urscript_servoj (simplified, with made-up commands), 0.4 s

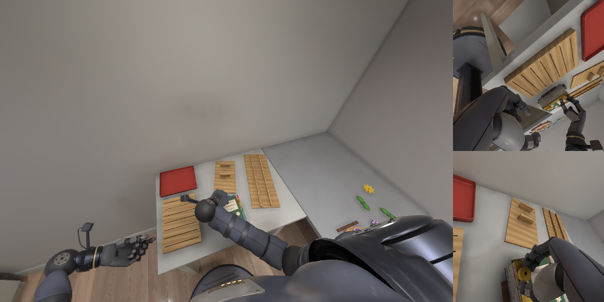R joints 5 4 -44 100 -31 -96 80, 420 -78 74, 0 -1 -100, 76 -65 0, 22, tips 13 28 124, 23 65 126, 6 64 126, -10 43 56, -22 42 51. L joints -13 26 8 94 90 -92 83, 345 201 152, 0 -99 17, 0 17 99, 19, tips 15 -23 124, 15 -71 125, 7 -43 74, -10 -40 66, -21 -39 59. Torso joints 910. Base. Camera 125 -25 771, 64 -21 -74, -31 -95 0
right: servoj([0.0820, 0.0783, -0.7702, 1.7474, -0.5379, -1.6728, 1.4003])
right: rq_move(198)
right: set_thumb([0.013, 0.028, 0.124])
right: set_index([0.023, 0.065, 0.126])
right: set_middle([0.006, 0.064, 0.126])
right: set_ring([-0.010, 0.043, 0.056])
right: set_little([-0.022, 0.042, 0.051])
left: servoj([-0.2242, 0.4538, 0.1440, 1.6443, 1.5662, -1.6083, 1.4431])
left: rq_move(205)
left: set_thumb([0.015, -0.023, 0.124])
left: set_index([0.015, -0.071, 0.125])
left: set_middle([0.007, -0.043, 0.074])
left: set_ring([-0.010, -0.040, 0.066])
left: set_little([-0.021, -0.039, 0.059])
set_torso([0.910])
set_base([0.000, 0.000, 0.0000])

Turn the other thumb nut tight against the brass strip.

right: servoj([0.0810, 0.0759, -0.7714, 1.7473, -0.5402, -1.6734, 1.4018])
right: rq_move(158)
right: set_thumb([0.014, 0.022, 0.124])
right: set_index([0.023, 0.073, 0.126])
right: set_middle([0.006, 0.074, 0.126])
right: set_ring([-0.010, 0.040, 0.062])
right: set_little([-0.022, 0.041, 0.055])
left: set_little([-0.021, -0.039, 0.060])
set_base([0.000, 0.000, -0.0002])
